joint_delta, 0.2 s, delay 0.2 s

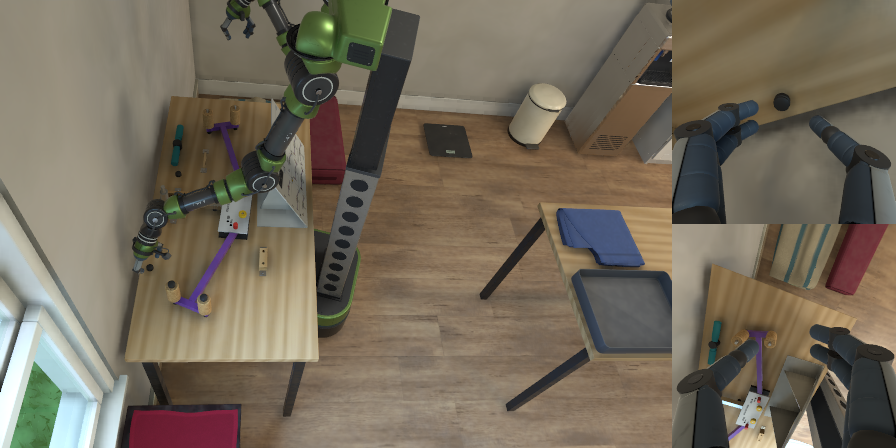R joints 29 8 124 36 -107 127, 472 -375 1186, 5 -9 -99, -77 -64 2, 53, tips 0 -36 145, 12 35 147, -12 35 146. L joints 29 13 61 -31 -48 -113, 508 488 862, 12 -9 -99, 21 98 -6, 53, tips 0 36 146, 12 -35 147, -12 -35 147. Torso joints 831. Base. Camera -72 1293 2446, 0 -59 -81, -97 -20 15

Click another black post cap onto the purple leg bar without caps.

R500500500500500500501t500501500i500500500m500501500 L495513460489523524501t500500500i500500500m500500500 B500500500
